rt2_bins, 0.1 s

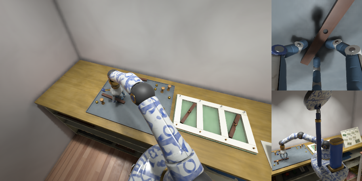R 458 478 31, 0 0 -100, 100 -9 0, 45, tips 0 -31 146, 26 15 146, -26 15 146. Base. Camera 12 176 773, 60 21 -78, 33 -94 0

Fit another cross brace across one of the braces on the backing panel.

0 128 128 126 128 128 128 215 128 131 128 126 127 128 130 127 128 128 128 128
